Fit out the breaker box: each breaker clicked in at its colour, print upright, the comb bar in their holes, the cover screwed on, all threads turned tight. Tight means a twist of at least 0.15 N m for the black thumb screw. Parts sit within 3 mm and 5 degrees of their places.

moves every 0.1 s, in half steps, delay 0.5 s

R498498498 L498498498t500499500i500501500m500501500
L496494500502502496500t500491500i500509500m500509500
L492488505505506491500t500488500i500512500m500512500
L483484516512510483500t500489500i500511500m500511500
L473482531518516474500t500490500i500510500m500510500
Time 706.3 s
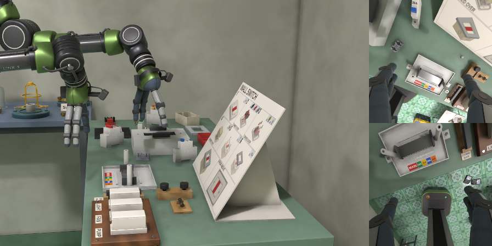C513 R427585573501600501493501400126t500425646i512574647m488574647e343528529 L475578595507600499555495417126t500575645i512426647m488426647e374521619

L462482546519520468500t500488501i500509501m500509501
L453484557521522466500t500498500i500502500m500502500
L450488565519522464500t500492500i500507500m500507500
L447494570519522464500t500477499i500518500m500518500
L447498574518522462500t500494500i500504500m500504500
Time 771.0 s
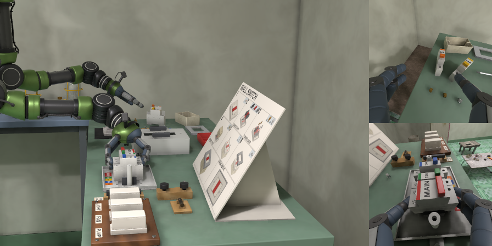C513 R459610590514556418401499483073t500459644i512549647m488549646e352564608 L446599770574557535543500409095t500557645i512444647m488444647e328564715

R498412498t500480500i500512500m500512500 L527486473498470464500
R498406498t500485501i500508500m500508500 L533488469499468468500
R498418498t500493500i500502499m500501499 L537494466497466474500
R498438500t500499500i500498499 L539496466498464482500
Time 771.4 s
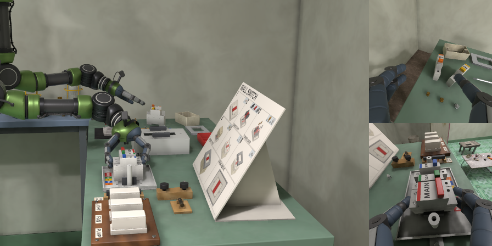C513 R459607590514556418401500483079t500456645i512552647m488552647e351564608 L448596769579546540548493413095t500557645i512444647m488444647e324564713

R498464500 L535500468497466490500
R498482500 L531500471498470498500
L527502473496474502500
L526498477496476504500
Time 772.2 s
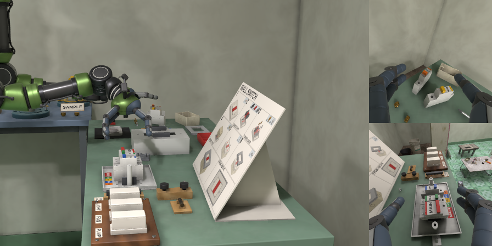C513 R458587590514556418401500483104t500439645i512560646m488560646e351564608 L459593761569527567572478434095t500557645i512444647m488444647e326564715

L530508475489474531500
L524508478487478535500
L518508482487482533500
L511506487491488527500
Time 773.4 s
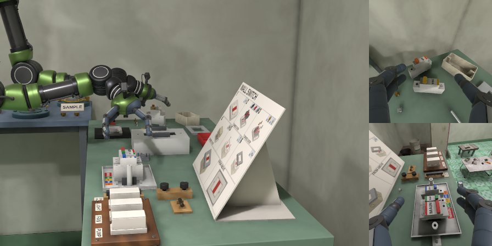C513 R458587590514556418401500483104t500439645i512560646m488560646e351564608 L468595753532551580593500463095t500557645i512444647m488444647e348562715

L498498504
hold
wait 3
L498512500
L498528500
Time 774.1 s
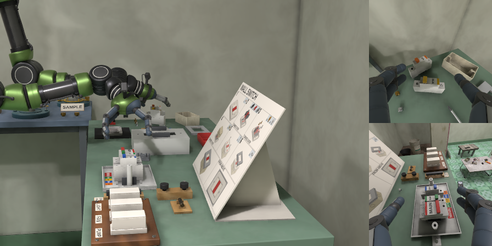C513 R458587590514556418401500483104t500439645i512560646m488560646e351564608 L468595753532551580593500463095t500557645i512444647m488444647e348562716

L498546500
L500556498
L500560498
L500560498
L500550498
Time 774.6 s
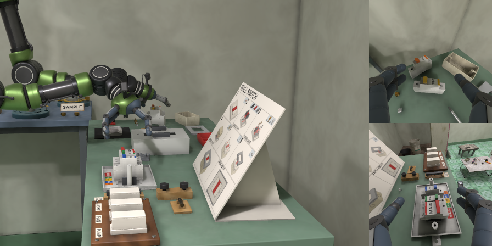C513 R458587590514556418401500483104t500439645i512560646m488560646e351564608 L468597753532551580593500463095t500557645i512444647m488444647e348562716

L498536500
L498520500
hold
hold
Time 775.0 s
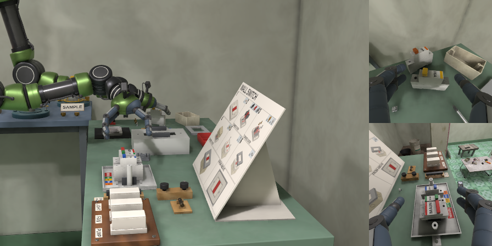C513 R458587590514556418401500483104t500439645i512560646m488560646e351564608 L469607753532551580593500463095t500557645i512444647m488444647e350562716

hold
Lt500496500i500504500m500504500
Lt500495500i500505500m500505500
Lt500495500i500505500m500505500
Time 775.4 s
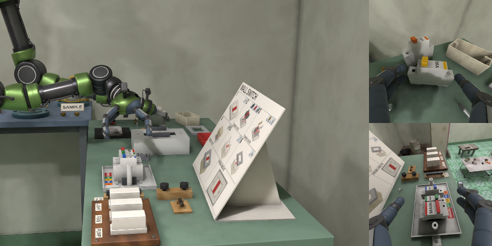C513 R458587590514556418401500483104t500439645i512560646m488560646e351564608 L469612753532551580593500463095t500557645i512444647m488444647e351561716

Lt500495500i500505500m500505500
Lt500495500i500505500m500505500
Lt500495500i500505500m500505500
Lt500495500i500505500m500505500
Lt500499500i500505500m500505500
Lt500484499i500512500m500512500
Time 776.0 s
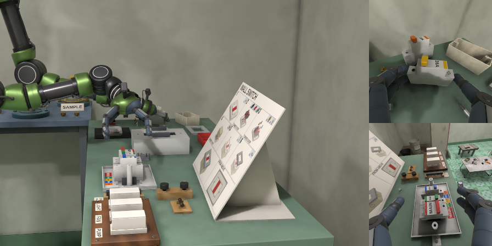C513 R458587590514556418401500483104t500439645i512560646m488560646e351564608 L469612753532551580593500463086t500552645i512449646m488449646e351561716

Lt500466493i500525497m500525497
Lt500454486i500534493m500534493
Li500535493m500535493
Lt500455486i500538492m500538492
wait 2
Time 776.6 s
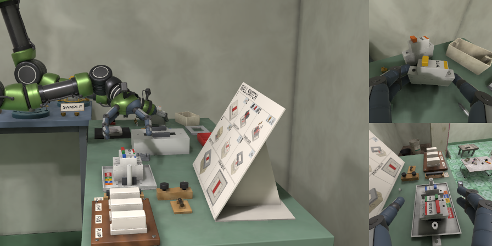C513 R458587590514556418401500483104t500439645i512560646m488560646e351564608 L469612753532551580593500463075t500547645i512455647m488455647e351561716

R498478500 L498486500
R498456500 L498472500
R498424500 L498444498
R498400500 L496420498
R498384498 L493398495
R498380498 L487386489
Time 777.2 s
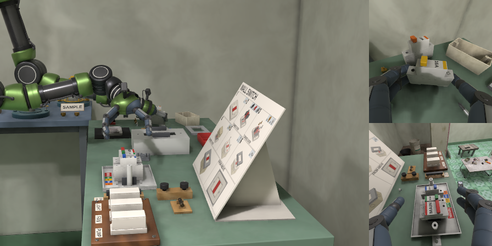C513 R458587590514556418401500483104t500439645i512560646m488560646e351564608 L469611753532551580593500463073t500545645i512455646m488455646e351561716

R498380498 L475386474
R498390500 L462396458
R496418500 L446428439
R496452500 L439462430
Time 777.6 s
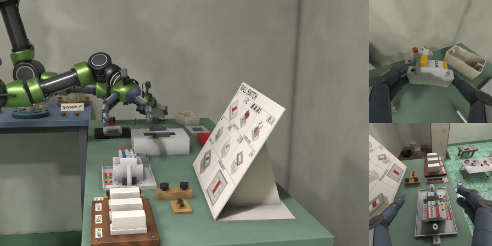C513 R458572590514556418401500483104t500439645i512560646m488560646e353564609 L468600753532551580593500463073t500545645i512455646m488455646e348562716

L445492437
L459508456
L478510476
hold
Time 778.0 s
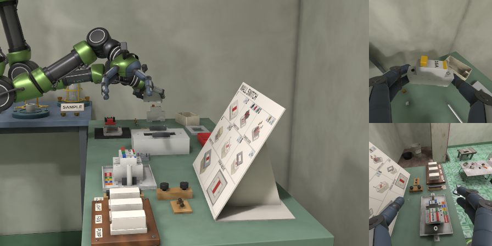C513 R459555590514556419401500483104t500439645i512560646m488560646e360563611 L464584747532552579593500462073t500545645i512455646m488455646e343563715

hold
L498500498
hold
hold
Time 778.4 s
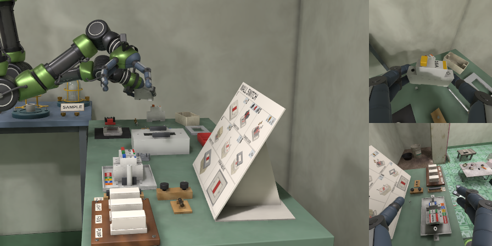C513 R458552590514556418401500483104t500439645i512560646m488560646e361563611 L456583738532551580593500463073t500545645i512455646m488455646e337564714

hold
hold
hold
L498500498
hold
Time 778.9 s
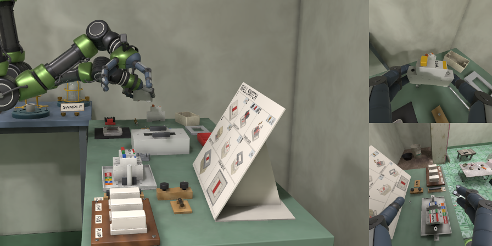C513 R458552590514556418401500483104t500439645i512560646m488560646e361563611 L456584738532551580593500463073t500545645i512455646m488455646e337564714

hold
L498498500
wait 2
B501497498
B502490494
B505480487
B507469480
B510459473
B511450468
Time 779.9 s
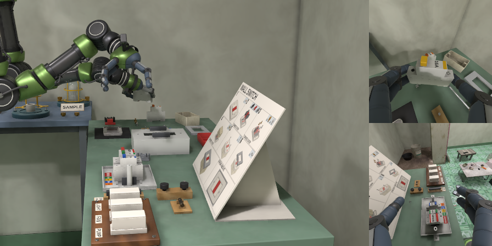C513 R458552590514556418401500483104t500439645i512560646m488560646e361563611 L456584738532551580593500463073t500545645i512455646m488455646e337564714

B512444463
B513440460
B514437458
B514436458
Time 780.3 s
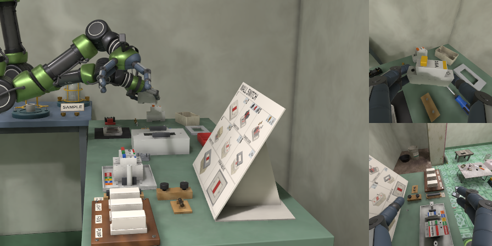C513 R459552571509556417401500489104t500439645i512560646m488560646e363563597 L466584718537552577590500457073t500545645i512455646m488455646e346564701

B513437458
B513440460
B512444463
B511450467
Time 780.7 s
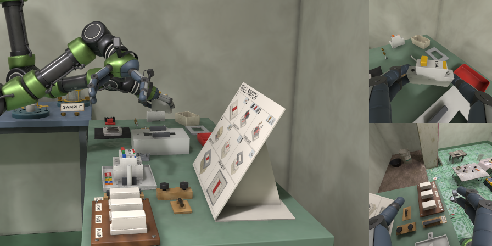C513 R457552529499556417400500501104t500439645i512560646m488560646e365563567 L481584675545551573585500447073t500545645i512455646m488455646e360564673

B510458472
B508467478
B505477485
B503488492
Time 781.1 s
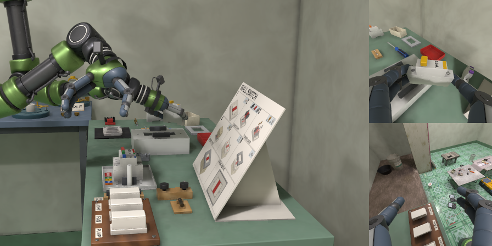C513 R451552488489556418401500513104t500439645i512560646m488560646e363563537 L492584629554551567578500437073t500545645i512455646m488455646e371564642

hold
hold
hold
hold
